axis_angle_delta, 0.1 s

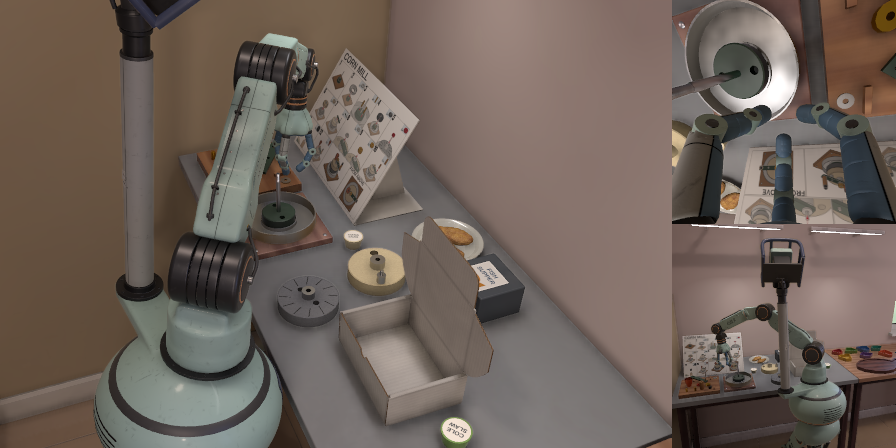R 366 438 122, -14 -12 -98, 75 63 -18, 30, tips 0 -23 147, 20 11 147, -20 11 147. Base. Camera -354 -881 1082, 44 67 -60, 85 -52 3

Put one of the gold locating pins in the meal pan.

thumb: 0.0 0.0 0.0; index: 0.0 0.0 0.0; middle: 0.0 0.1 0.0
base: -0.2 0.4 0.3
